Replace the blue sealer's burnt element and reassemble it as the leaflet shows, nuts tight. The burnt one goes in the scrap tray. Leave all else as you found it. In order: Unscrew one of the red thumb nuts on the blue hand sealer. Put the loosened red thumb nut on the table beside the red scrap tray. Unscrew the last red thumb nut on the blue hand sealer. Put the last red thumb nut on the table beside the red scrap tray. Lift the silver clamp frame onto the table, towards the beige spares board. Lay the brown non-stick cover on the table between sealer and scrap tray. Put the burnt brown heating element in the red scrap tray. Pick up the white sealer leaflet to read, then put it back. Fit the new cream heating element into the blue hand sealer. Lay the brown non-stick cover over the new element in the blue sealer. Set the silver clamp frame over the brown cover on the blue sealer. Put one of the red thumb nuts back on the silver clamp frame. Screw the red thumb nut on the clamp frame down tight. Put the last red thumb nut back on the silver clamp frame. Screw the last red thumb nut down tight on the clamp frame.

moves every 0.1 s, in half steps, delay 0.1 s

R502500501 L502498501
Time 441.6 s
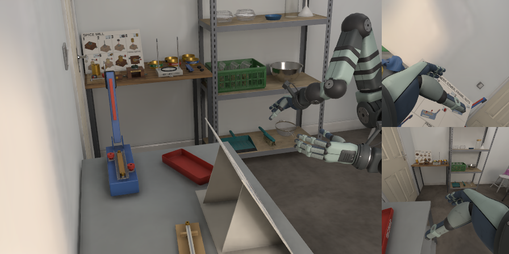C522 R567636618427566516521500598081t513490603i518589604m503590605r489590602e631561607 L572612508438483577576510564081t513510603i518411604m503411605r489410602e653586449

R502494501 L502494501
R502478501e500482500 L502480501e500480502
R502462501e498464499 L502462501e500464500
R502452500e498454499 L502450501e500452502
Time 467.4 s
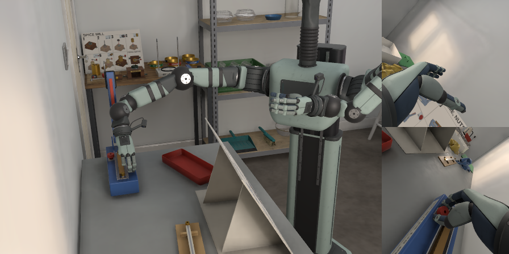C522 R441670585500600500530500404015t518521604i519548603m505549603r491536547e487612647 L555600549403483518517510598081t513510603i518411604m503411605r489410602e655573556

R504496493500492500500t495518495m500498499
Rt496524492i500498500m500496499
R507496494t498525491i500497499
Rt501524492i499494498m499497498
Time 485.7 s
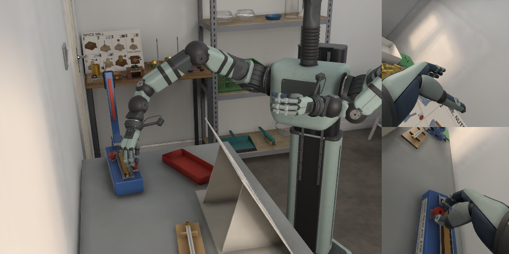C522 R443666587499600500478500402018t516521604i519552604m506552604r491535548e501584637 L556600549403483519517510598081t513510603i518411604m503411605r489410602e655573555

R494510501500434502500r500501499e442588551
R494508499500448502500e457590537
R494508499500452502500e468600522
R492508500500458502500e481594507
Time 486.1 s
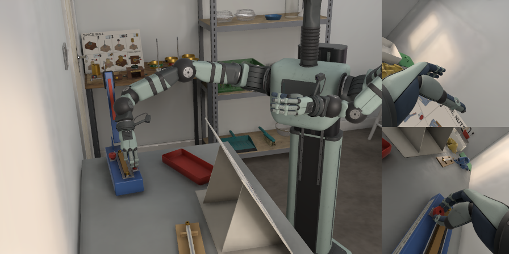C522 R443666587499600501525501403018t516521604i520553604m506551604r491536547e489602647 L556600549403483519517510598081t513510603i518411604m503411605r489410602e655573555

R490508502498474500500t495522493m499494498e490560502
hold
R499504502500498500500t497521493i498486496m499494498
Rt502517494i498484495m500496499
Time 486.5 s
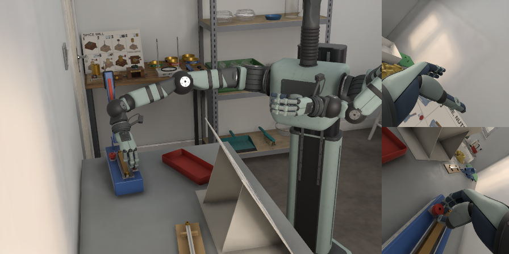C522 R441667587499600499540500408009t509529602i520555605m505546602r491536547e486614648 L555600548403483518517509598081t513510603i518411604m503411605r489410602e655573555

R505498503t505506499i499490497m500499500r500501499
Rt506503500i499493498m500501501
Rt506501501i499495499m500502502
R505498503500500500500t505499501i499496499m500503502
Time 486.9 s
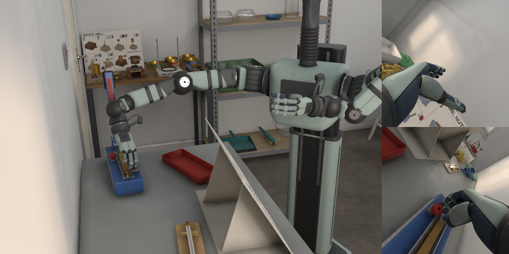C522 R441667586499600500540500408004t508533602i521553605m505545602r491537546e486613648 L555600548403483518517510598081t513510603i518411604m503411605r489410602e655573555

hold
Rt505502500i499493499m500499500r500499501
hold
Rm500499500
R506500507500502500500t504499501i499497499m501503501r500500502
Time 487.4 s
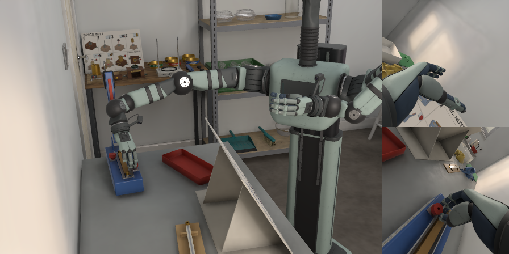C522 R441667586499600499540500408005t509531603i520553606m505546604r491536547e486614648 L555600548403483518517510598081t513510603i518411604m503411605r489410602e655573555

R508502508502506500500t504492501i499503499m501510501r500499504
R508504506502516500500t504487502i500508500m500514502r500499504
R509504504502530500500t504487502i500508500m500512501r500499505
R508498500500546500500t503491501i500506500r500499504
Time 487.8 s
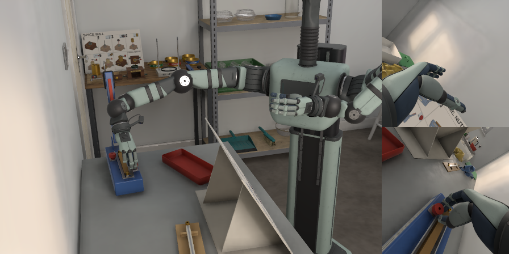C522 R441668587499600500535500406019t510524604i520557605m505554605r491535551e487611649 L555600548403483518517510598081t513510603i518411604m503411605r489410602e655573555

R505498503500556498500t502493500i500502500m500505500r500499504
R501496504500562500500t501497500
R499496504500568500500t500501500m500501500e550424461
R501494506500586502500
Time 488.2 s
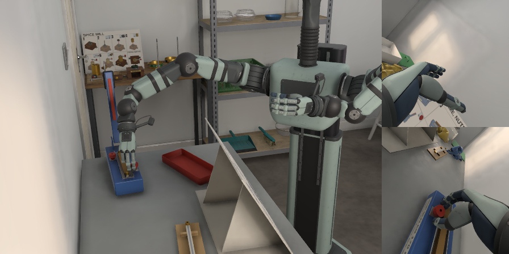C522 R442668586500600500498500400034t513515605i520562606m505562605r491534556e493593643 L555600548403483518517510598081t513510603i518411604m503411605r489410602e655573555

R501496506500602502500
R504494507500610502500m500499500
R505494505500612500500
R505496503500612500500
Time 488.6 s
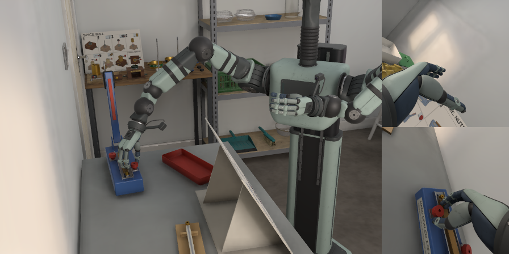C522 R442667588499600500434500425033t513517605i520562606m505562605r491534556e507578633 L555600548403483518517510598081t513510603i518411604m503411605r489410602e655573555

R504498501500612500500
R502498501500614502500
R502496500500614502500t500501500
R504496499500614500500
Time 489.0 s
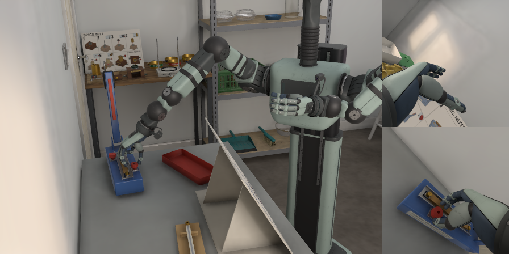C522 R442666589499600500400499497033t512515605i520562606m505561605r491534556e519579622 L555600548403483518517510598081t513510603i518411604m503411605r489410602e655573555

R503498497500600500500t503504499 L500500502
R504500499500560500500t503505499
R502502500t504506499
hold
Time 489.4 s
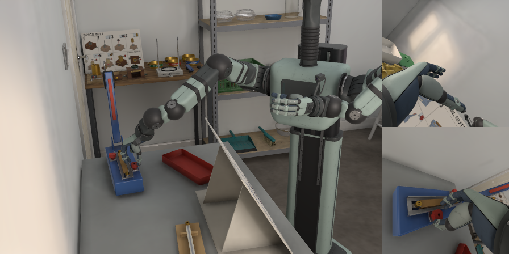C522 R443666588498600500419498559034t510514604i520562606m505561605r491534556e519591613 L555600548403483518517509598081t513510603i518411604m503411605r489410602e655573555

Rt504506500
Rt504504500i500499500
Rt502502500i500495500m500496500
R502502501500498498500t501501500i500494500m500495500
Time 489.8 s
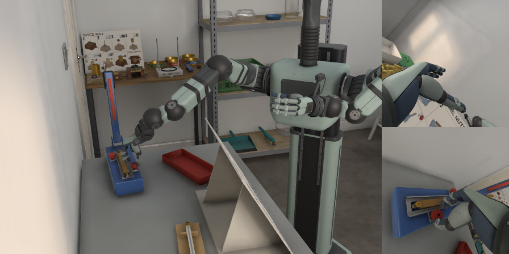C522 R443665588498600500420498560034t512514605i520561606m505561605r491534556e519592613 L555600548403483518517510598081t513510603i518411604m503411605r489410602e655573555

Ri500494500m500495500
R502500501500496498500t501502500i500498500m500500499
R502500501500486498500t501508499i499497499m500499499r500500499
R502500501500472498500t502517497i499494498m500495498r500500497
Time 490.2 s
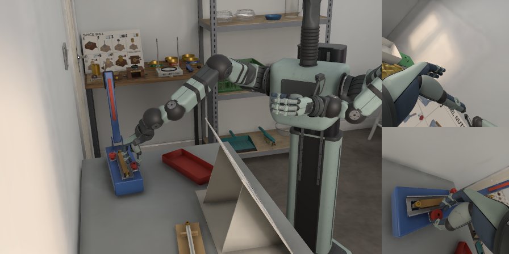C522 R443665588498600500419498559029t512514605i520555606m505556605r491534556e519591613 L555600548403483518517510598081t513510603i518411604m503411605r489410602e655573555

R503500503500446498500t502524494i499491497m500491497
R501502504500414500500t502522494r500500497
R499504504500394500500t501520495i499492498m499494499e494446543
R499508504500388498500t501514496i499495499r500500498
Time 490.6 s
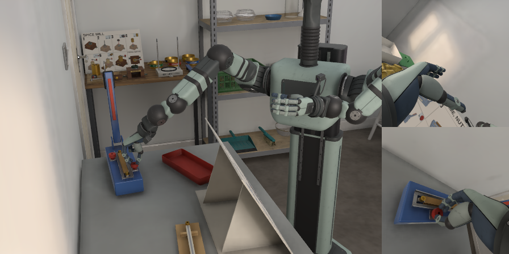C522 R443665588498600500403498524012t514525603i519548603m505551603r491534553e520582618 L556600548403483518517510598081t513510603i518411604m503411605r489410602e655573555

R499510502501388498500t501515495i499494498r500500498
R499512502501388498500m500495498r500500498
R499514502501388498500t500513496i499495499m501497499r500501498
R498516500501386498500t499510497i499497499m501498499r500501498
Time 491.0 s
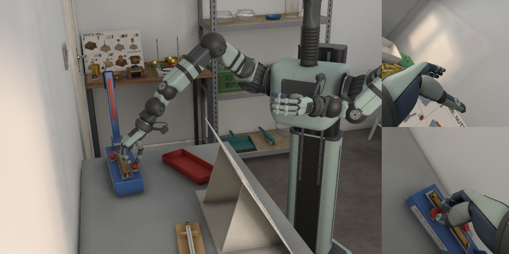C522 R443665587498600500416499446011t515525603i519549604m504549603r491534550e513575630 L556600548403483518517510598081t513510603i518411604m503411605r489410602e655573555

R498516500502386500500t499507498i500498500m500500499r500501498
R498518500500388500500t499504499i501500500m500501500
R497520503502402500500t498501500i500502501m500502501r500501499
R497522503502426500500e440598541
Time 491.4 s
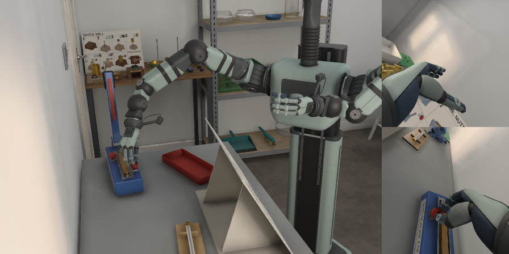C522 R443664587499600500481499402012t515524604i519548604m505550603r491535548e498586641 L556600549403483518517510598081t513510603i518411604m503411605r489410602e655573555

R497522503502444500500t498506498i499500500m500499500e455592535
R497522503500450500500t498508498i500499500m500498499e466602522
R493522504500452502500t498511497i500498499m500497498e478604509
R491522504500468502500t499515496i500496499m500496498
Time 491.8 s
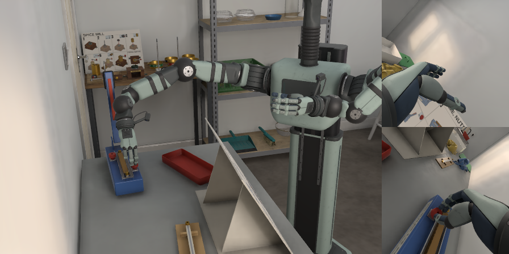C522 R443664586499600500526500404013t516523604i519548604m505550604r491536547e488604648 L556600549403483518517510598081t513510603i518411604m503411605r489410602e654574555

Rt497517495
Rt497516495i499494498m500497499
Rt496513496i498495499m500499500
R496502501500500500500t496510497i499496499m500502501r500501499
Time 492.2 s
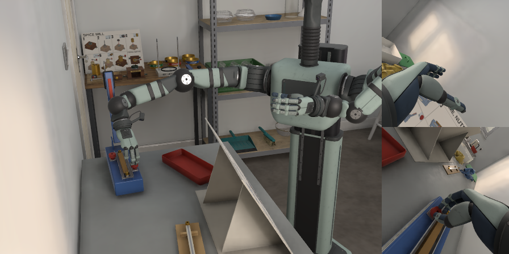C522 R443664587498600499540500408010t518525604i520549604m505546602r491536547e487612648 L556600548403483518517510598081t513510603i518411604m503411605r489410602e655573555

Rm500502501
R496504499t497510497
hold
hold
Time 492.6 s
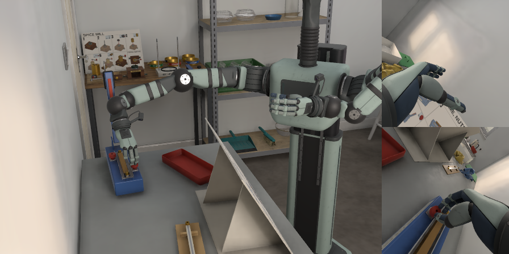C522 R442664586499600500540500408010t516526603i520549604m505547603r491537547e487611648 L555600548403483518517510598081t513510603i518411604m503411605r489410602e655573555

R502498501500500500500
hold
hold
hold
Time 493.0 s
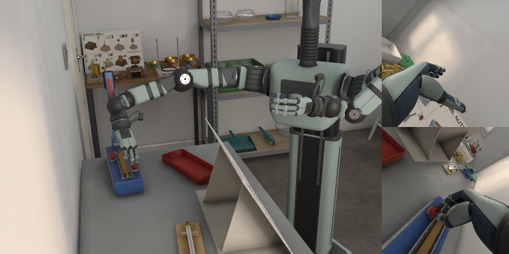C522 R442664586499600500540500408009t515526603i520549604m505547603r491537546e487611649 L555600548403483518517510598081t513510603i518411604m503411605r489410602e655573555

R504498501
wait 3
R504500501500500500500
R502510501t499507498i499497499m500502501r500499501
R500522502500504502500t499500500i499504500m500507502r500499504
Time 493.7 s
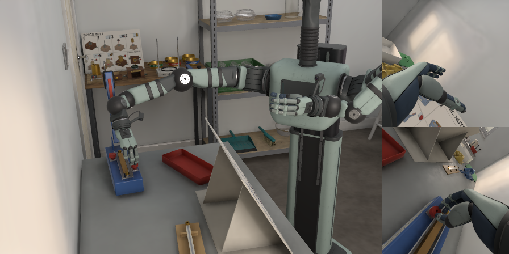C522 R442664586499600499539500408009t515527603i520549604m505547603r491537546e487611649 L555600548403483518517510598081t513510603i518411604m503411605r489410602e655573555

R500526502502518501500t498493501i500510501m500512502r501497506
R500526500501532498500t498491501i500512501m500511501r500499505
R500526500501548496500t499489502i501513502m500507501r500499505
R499524506501560498500t499490502i500505501
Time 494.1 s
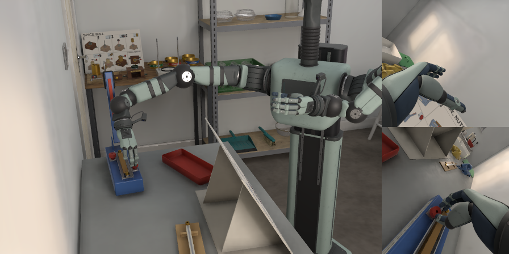C522 R442664586498600499529500404021t513524603i520557605m505558605r492534552e487606648 L556600549403482518517510598081t513510603i518411604m503411605r489410602e655573555

R496524511501564498500t500491502i500501500
R496522511501574498500i500499500
R497520513500592498500t502492502e563430454
R500520516500608498500t503492502e574436447
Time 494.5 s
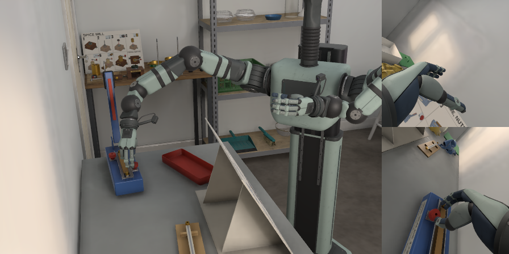C522 R442664585498600500484500401030t510519604i520562605m505561605r491534555e496587642 L556600548403483518517510598081t513510603i518411604m503411605r489410602e655574555

R502518516500614498500
R505518513500614498500t504491502
R505516511500612498500t505490502
R506516509500612500500t505489502
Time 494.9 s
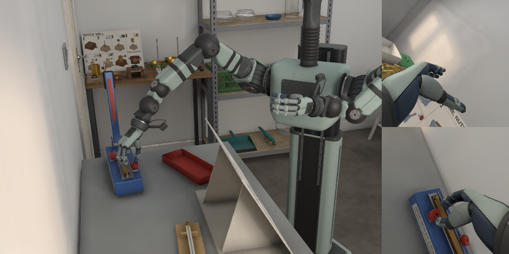C522 R441664587498600500419499442028t510520604i520562605m505561605r491534555e511576631 L555600548403483518517510598081t513510603i518411604m503411605r489410602e655573555

R506514509502614500500t505488501
R508512506500614500500
R505510503500614500500t504489501
R506510501500594502500
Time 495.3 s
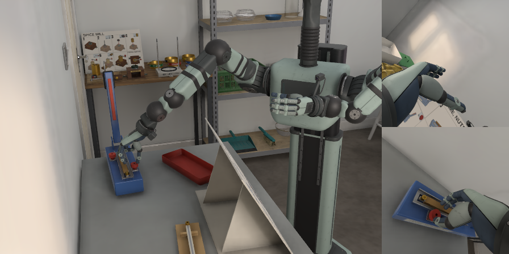C522 R442664588499600500402499519032t513517605i520562605m505561605r491534555e519581620 L555600548403483518517510598081t513510603i518411604m503411605r489410602e655573555

R504502501500552502500t501500500
Rt498507499
R504496507t497508499
hold
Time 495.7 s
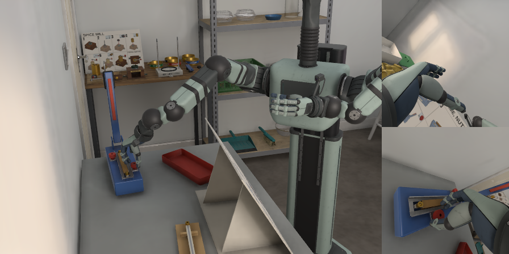C522 R443666588499600500419499559037t515511605i520562605m505561605r491534555e519592614 L555600548403483518517509598081t513510603i518411604m503411605r489410602e655573556

Rt499501500i500496500m500497500
R500502500500498500500i500494500m500495500
Ri500494500m500495500
R503500503500496500500t500502500i500497500
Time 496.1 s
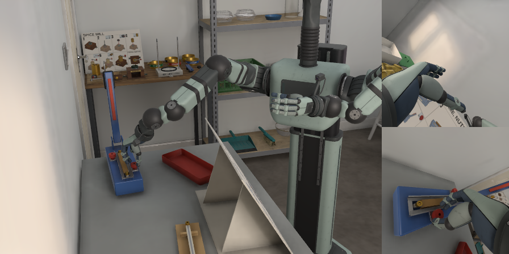C522 R443666588499600500419499558031t513515605i520558606m505558605r491534555e519592614 L555600548403483518517510598081t513510603i518411604m503411605r489410602e655573555

R505500503500490500500t500509499i500497499m500498499
R505502503500476500500t501516497i499495498m500495498r500500498
R505504503500452500500t501523493i499491497m500492496
R503504503500422500500t501522493m500493497r500500498
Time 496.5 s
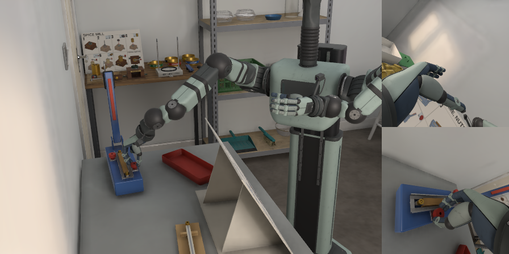C522 R444666587499600500414499551022t514519605i520553605m505554604r491534555e519589615 L555600548403483518517510598081t513510603i518411604m503411605r489410602e655573555

R503504505500398498500t500521493i499490497m500492497r500500498
R503506503500388498500r500500498e481456548
R503508503500388498500t499519494m499491497r500500498
R502508501500388500500r500500498
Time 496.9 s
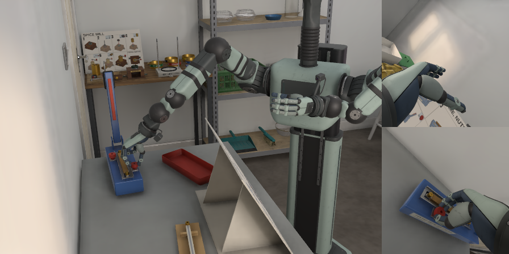C522 R444666587499600500401499486018t515523604i521553605m505554604r491534552e518577623 L555600548403483518517510598081t513510603i518411604m503411605r489410602e655573555

R500510502500388500500
R499510502500388498500r500501498
R498512500500388498500
R497514497500386500500
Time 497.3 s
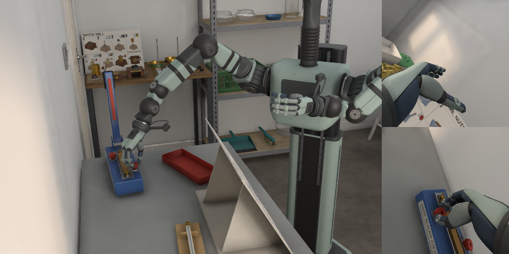C522 R444667587499600500441499419017t515522604i520551604m504553604r491534550e506578635 L556600548403483519517510598081t513510603i518411604m503411605r489410602e655573555

R498514499500396500500t499520493r500501498
R498512500500420500500t498522493i498494498m501494498e437594544
R498512499500440500500e454588538
R497510497500448500500e465596525
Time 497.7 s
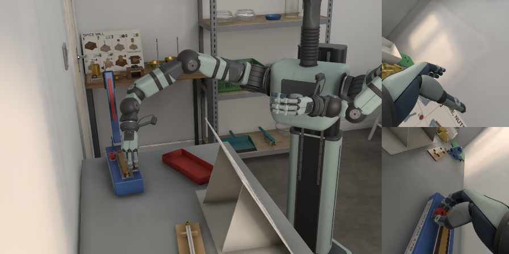C522 R444667587499600500508500400017t517520604i520549604m504550603r491536547e492595645 L555600549403483518517510598081t513510603i518411604m503411605r489410602e655573555

R496510499500452502500t496523493m500496499e476602510
R494510499500468502500t498523493m500495498e488574501
Re496534499
hold
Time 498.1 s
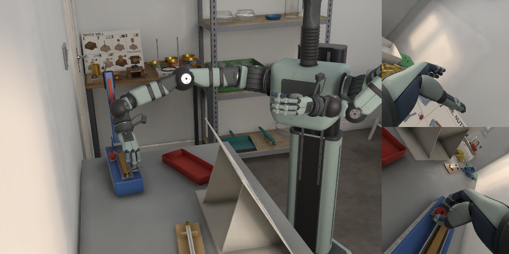C522 R444667587499600500539501408017t519521604i519551604m505550603r491536547e487611648 L555600549403483518517510598081t513510603i518411604m503411605r489410602e655573555

hold
R498502500
hold
hold
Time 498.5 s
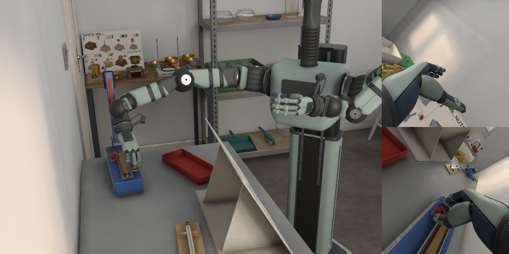C522 R444667587499600501540501408017t520521604i519551604m505550603r491536547e487611648 L556600548403483518517510598081t513510603i518411604m503411605r489410602e655573556

hold
R498508499t495519494
R497512497498506500500t497509498i500497499m500498499
R497512495500518500500t500499500i500501500m500501500
